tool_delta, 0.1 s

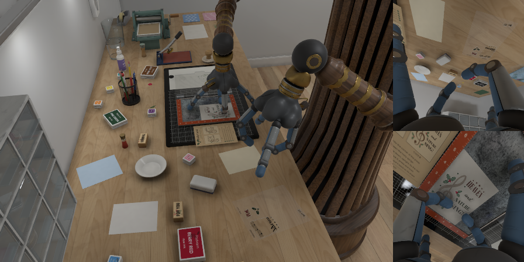R 72 796 1104, -1 100 -2, -8 2 100, 36, tips 0 -31 163, 136 0 165, 0 25 162, -137 0 165. L 142 622 660, -40 90 -15, 90 37 -22, 26, tips 0 23 163, 146 0 158, 0 -23 163, -144 0 159. Base. Camera 809, -3 64 77, 100 5 0

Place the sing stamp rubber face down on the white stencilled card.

R501499498500500500503t500498500i500500500m500502500r500500500 L500500500500500500501t500499500i500500500m500500500r498500498 B500500500
